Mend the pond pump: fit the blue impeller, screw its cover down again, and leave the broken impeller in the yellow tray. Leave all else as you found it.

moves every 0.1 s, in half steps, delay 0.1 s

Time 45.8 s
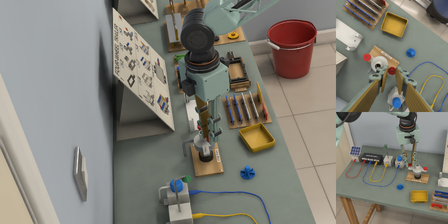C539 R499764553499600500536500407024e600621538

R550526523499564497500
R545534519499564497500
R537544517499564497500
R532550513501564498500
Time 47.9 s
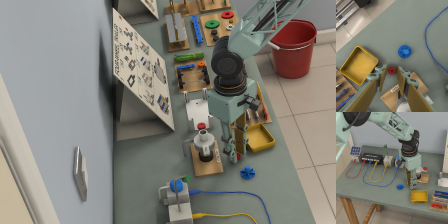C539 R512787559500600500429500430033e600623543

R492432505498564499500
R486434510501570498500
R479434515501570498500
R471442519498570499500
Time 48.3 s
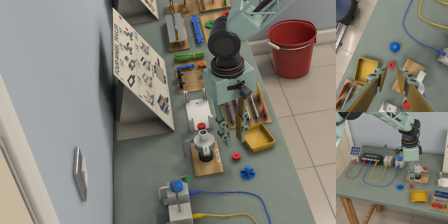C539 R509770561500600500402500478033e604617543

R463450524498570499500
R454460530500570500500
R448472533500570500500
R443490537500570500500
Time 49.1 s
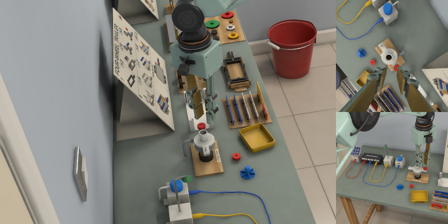C539 R490764573502600500429501570033e594636550

R494542506
R499520502502500504500
R500506500502500504468
hold
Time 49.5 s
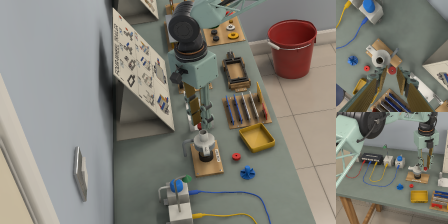C539 R488771574500600500435500576033e593638551

hold
hold
hold
hold
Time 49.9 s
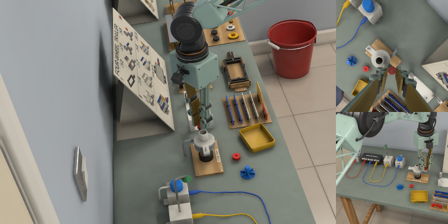C539 R488771574500600500435500576024e594637551

hold
hold
R498500499498466499500
R498500499498432499500
R500500500500422500500
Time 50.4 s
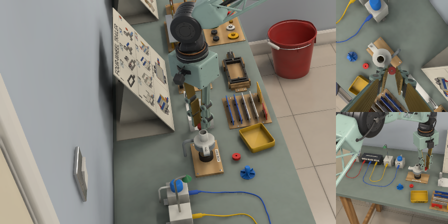C539 R488771574500600500414500551024e593638551

R500500500500420500500
R500500500500420500500
R499498497500422500500
R501498498500422500500
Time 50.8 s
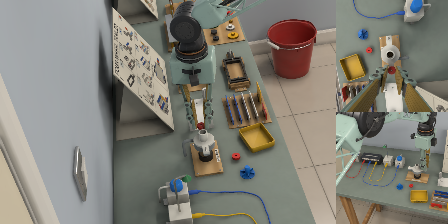C539 R488771574500600500400500499024e593638551

R501498498500422500500
R500498500500422500500
R501498498500422500500
R501498498500422500500
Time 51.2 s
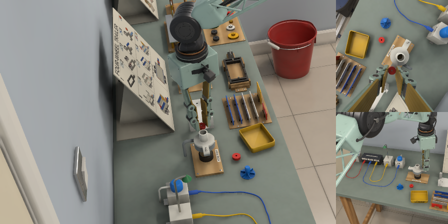C539 R488771574500600500423500436024e593638551

R501498498500422500500
R501498498500422500500
R501496498500422500500
R501496498500422500500
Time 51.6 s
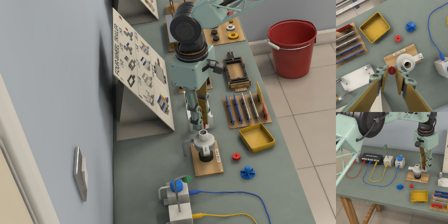C539 R488770574500600500467500406024e593637551

R501496498500422500500
R500496500500422500500
R500496500500422500500
R500496500500422500500
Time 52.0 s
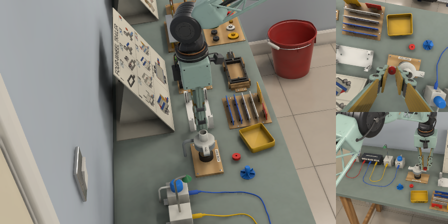C539 R488770574500600500527500404024e593637551

R500496500500422500500
R500496500500422500500
R500494500500422500500
R500494500500422500500
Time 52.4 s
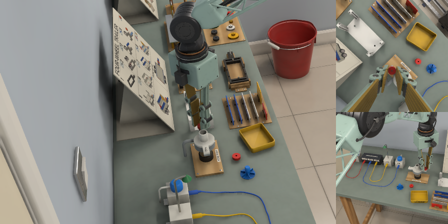C539 R488770574500600500582500443024e593638551

R500494500500422500500
R500494500500422500500
R500494500500422500500
R500494500500422500500
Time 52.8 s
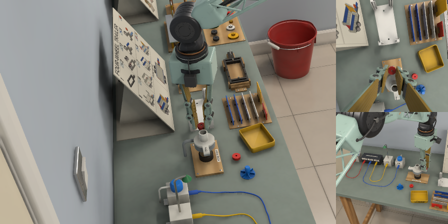C539 R488770574500600500600500493024e593638551

R500494500500422500500
R500494500500422500500
R500492500500422500500
R500492500500422500500
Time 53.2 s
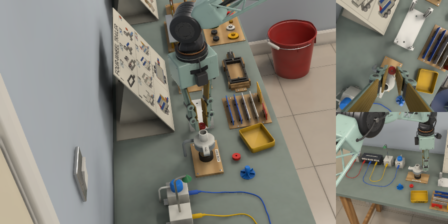C539 R488770574500600500586500552024e593638551

R500492500500422500500
R500492500500422500500
R500492500500432500500
R500492500500462500500
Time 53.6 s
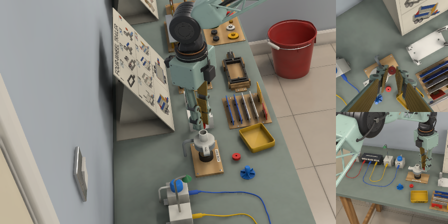C539 R488770574501600500543500590024e593638551

hold
hold
R500492500499500502510
R500492500499500502505
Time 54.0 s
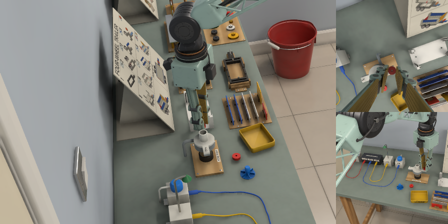C539 R488770574500600500539500592026e593638551

R500494500500502500500
R500504500501526498500
R501504498500558500500
R503502499500574500500
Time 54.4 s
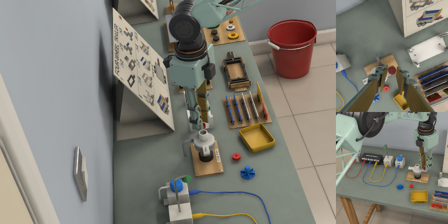C539 R488769574500600500558500581029e594637551

R502502501500578500500
R499502502500580500500
R500500500500580500500
R500500500500578500500
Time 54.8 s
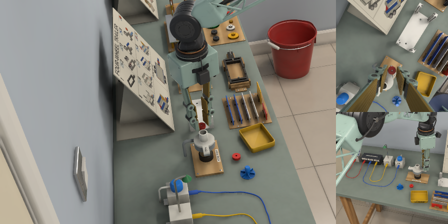C539 R488769574500600500595500532029e594637551

R500502500500578500500
R500500500500580500500
R500500500500580500500
R500500500500578500500
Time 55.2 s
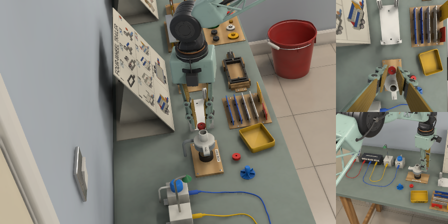C539 R488770574500600500593500464029e594637551

R500500500500578500500
R500500500500578500500
R500500500500578500500
R500500500500580500500
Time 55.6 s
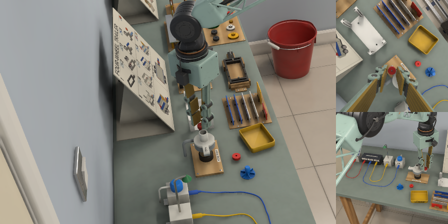C539 R488770574500600500562500421029e594637551

R498500499500580500500
R500500500500578500500
R500502500500578500500
R500502500500578500500
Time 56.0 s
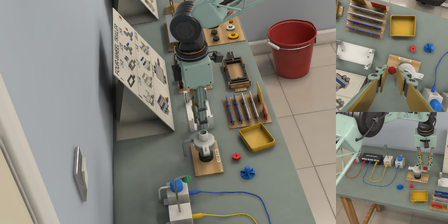C539 R488770574500600500497500400029e594637551

R500500500500578500500
R500500500500580500500
R500500500500580500500
R500500500500578500500
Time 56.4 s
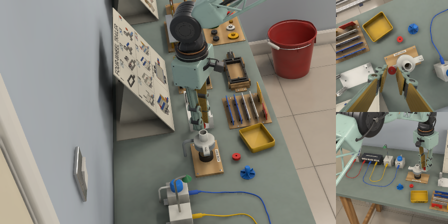C539 R488770574500600500445500416029e593637551

R500500500500578500500
R500500500500578500500
R500502500500578500500
R500500500500580500500
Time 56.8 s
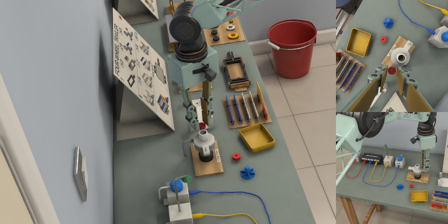C539 R488770574500600500407500463029e593638551

R500500500500580500500
R500502500500578500500
R500500500500578500500
R500500500500578500500
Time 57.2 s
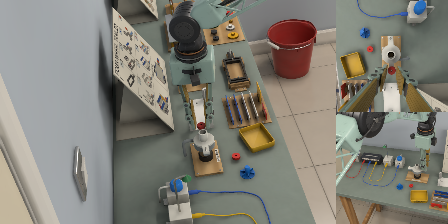C539 R488770574500600500405500531029e593638551

R502500501500578500500
R500502500500580500500
R500502500500580500500
R500500500500578500500
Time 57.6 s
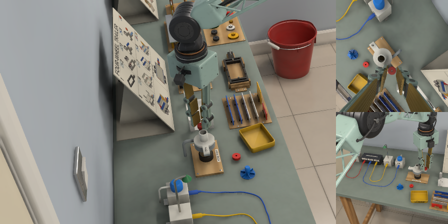C539 R488770574501600500441500581029e593638551

R500500500500578500500
R500500500500578500500
R500500500500576500500
R500500500502548501500
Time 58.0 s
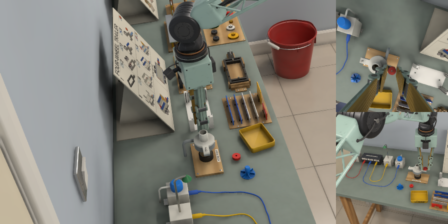C539 R488770574501600500490500599029e593638551

R500500500502516501500
R501500498
R500500500500498500471
hold
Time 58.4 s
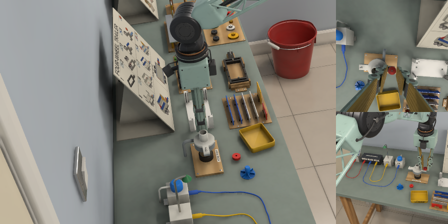C539 R488770574500600500497500600029e593638551

hold
hold
R500500500500496500500
R500500500500470500500
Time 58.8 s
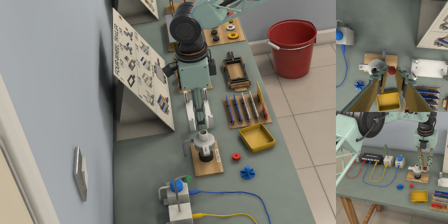C539 R488771574500600500496500600024e593638551

R500498500500438500500
R500498500500422500500
R500498500500420500500
R500498500500422500500
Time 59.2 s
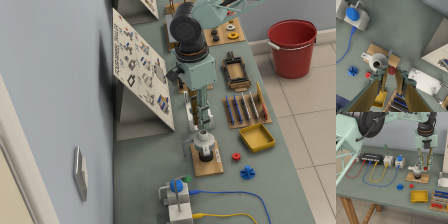C539 R488770574500600500438500578024e593638551

R500498500498422499500
R500498500498422499500
R500498500500422500500
R500498500500420500500
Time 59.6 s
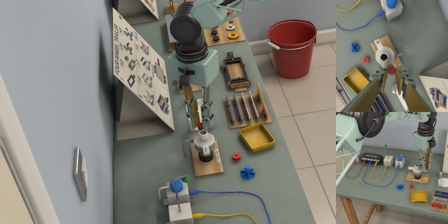C539 R488770574500600500407500536024e593638551

R500498500500420500500
R500496500500420500500
R500496500500422500500
R500496500500422500500
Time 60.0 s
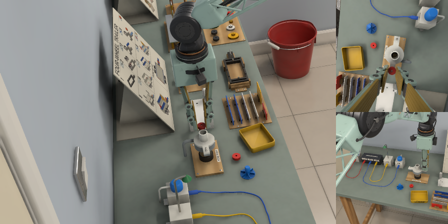C539 R488770574500600500403500475024e593638551

R500496500500422500500
R500496500500422500500
R500496500500420500500
R500496500500420500500
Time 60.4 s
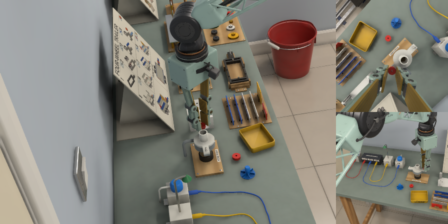C539 R488770574500600500442500418024e593638551

R500496500500422500500
R500496500500422500500
R500496500500420500500
R500494500500420500500
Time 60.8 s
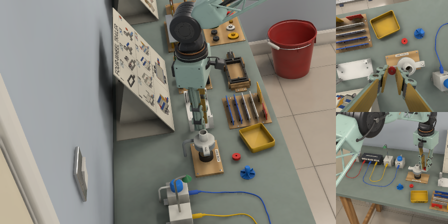C539 R488770574500600500492500400024e593638551

R500494500500422500500
R500494500500422500500
R500494500500420500500
R500494500500420500500
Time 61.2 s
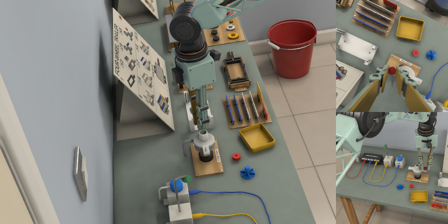C539 R488770574500600500552500414024e593638551

R500494500500422500500
R500494500500422500500
R500494500500422500500
R500494500500422500500
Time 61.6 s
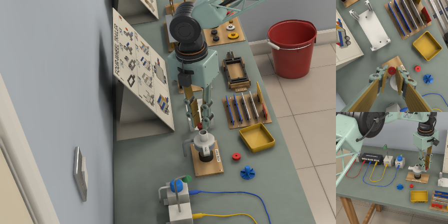C539 R488770574500600500592500460024e593638551

R500492500500420500500
R500492500500420500500
R500492500500422500500
R500492500500422500500
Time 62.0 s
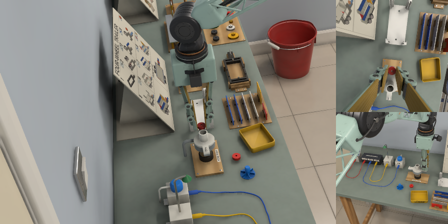C539 R488770574500600500598500521024e593638551

R500492500500420500500
R500492500500420500500
R500492500500422500500
R500492500500422500500
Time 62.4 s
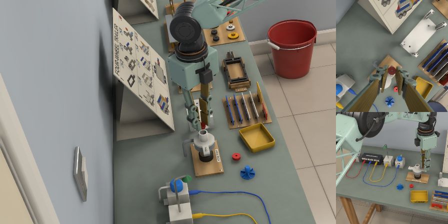C539 R488770574500600500562500579024e593637551

R500492500500428500500
R500492500500458500500
hold
hold
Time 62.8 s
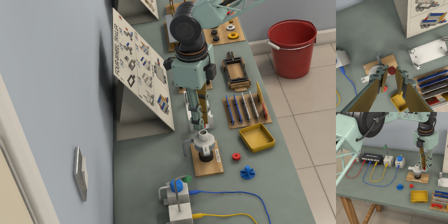C539 R488770574500600500539500592024e593637551

R500492500500500500510
R500492500500500500505
hold
hold
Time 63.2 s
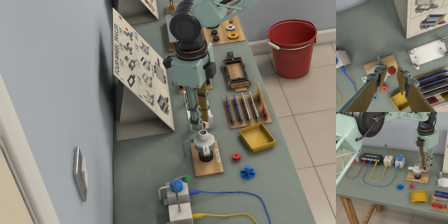C539 R488769574500600500539500592034e594637551

hold
hold
hold
R500500500500522500500
R500500500500556500500
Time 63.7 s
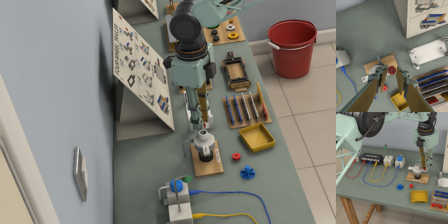C539 R488769574500600500545500589029e594637551

R500500500500574500500
R500502500500578500500
R500500500500580500500
R500500500500580500500
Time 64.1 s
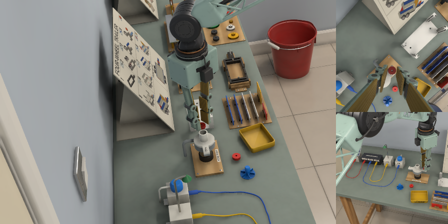C539 R488769574500600500584500555029e594637551

R500500500500580500500
R500500500500578500500
R500500500500578500500
R500500500500578500500
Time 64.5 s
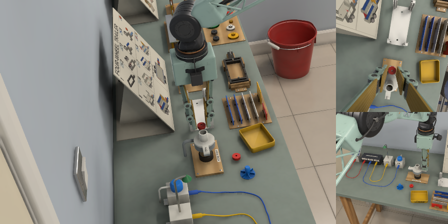C539 R488769574500600500599500488029e594637551

R500502500500578500500
R500502500500578500500
R500500500500580500500
R500500500500580500500
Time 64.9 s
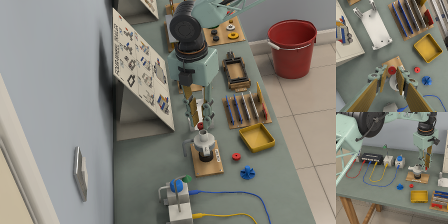C539 R488770574500600500579500439029e594637551

R500500500500578500500
R500500500500578500500
R500500500500578500500
R500500500500578500500
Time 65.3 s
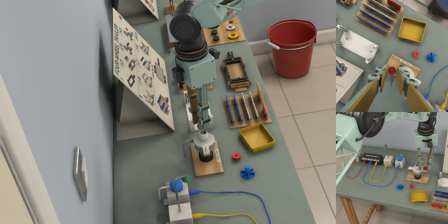C539 R488770574500600500521500402029e594637551

R500500500500580500500
R500500500500580500500
R500502500500578500500
R500502500500578500500
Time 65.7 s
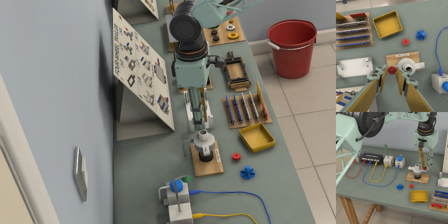C539 R488770574500600500468500405029e593637551

R500500500500580500500
R501500498500580500500
R500500500500578500500
R500500500500578500500
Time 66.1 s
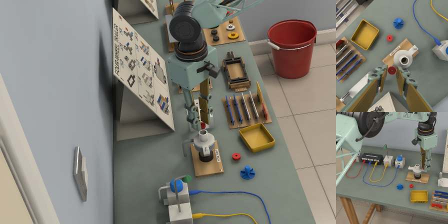C539 R488770574500600500415500448029e593638551

R500500500500578500500
R500502500500578500500
R500502500500580500500
R500500500500580500500
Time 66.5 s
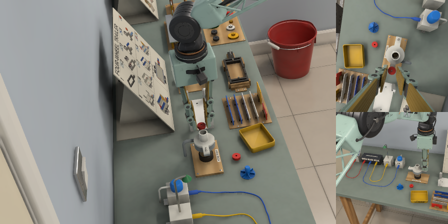C539 R488770574500600500400500508029e593638551

R500500500500578500500
R500500500500578500500
R500500500500578500500
R500500500500578500500
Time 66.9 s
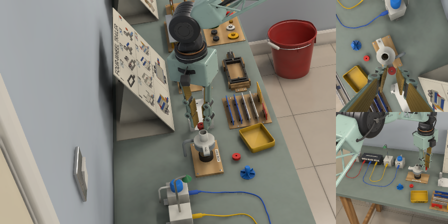C539 R488770574501600500423500564029e593638551

R500502500500578500500
R500502500500580500500
R500500500502580501500
R500500500502576501500
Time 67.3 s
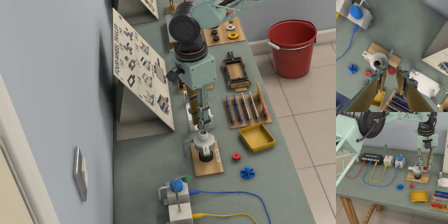C539 R488770574500600500475500597029e593638551

R501500498500550500500
R500500500500518500500
hold
R500498500500500500471
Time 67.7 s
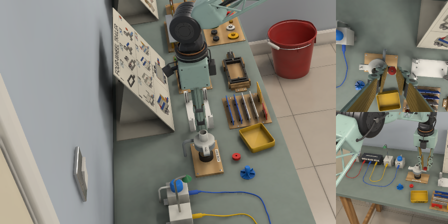C539 R488770574500600500497500600029e593638551

hold
hold
hold
R500500500500496500500
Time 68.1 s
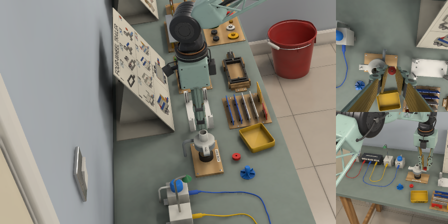C539 R488770574500600500498500600024e593638551

R500500500500472500500
R500500500500440500500
R500500500500424500500
R500500500500420500500
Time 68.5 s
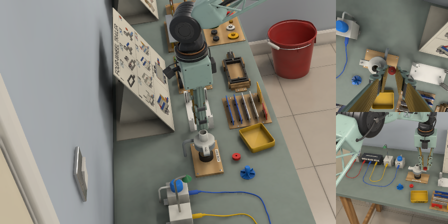C539 R488770574500600500467500594024e593638551

R500500500500420500500
R500500500500422500500
R500500500500422500500
R500498500500422500500
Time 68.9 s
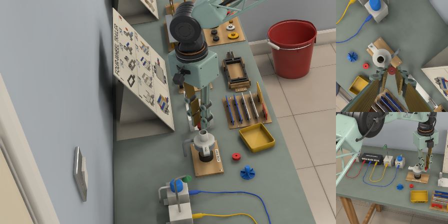C539 R488770574500600500418500558024e593637551

R500498500500422500500
R500498500500420500500
R500498500500420500500
R500498500500422500500
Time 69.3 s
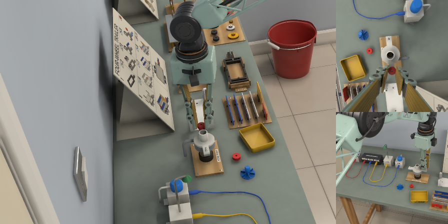C539 R488770574500600500400500491024e593637551

R500498500500422500500
R500498500500422500500
R500498500500420500500
R500496500500420500500
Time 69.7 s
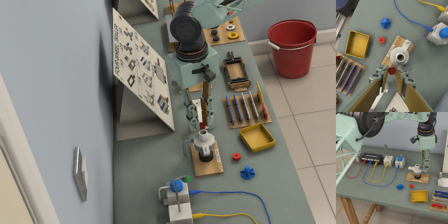C539 R488770574500600500419500442024e594637551

R500496500500422500500
R500496500500422500500
R500496500500422500500
R500496500500422500500
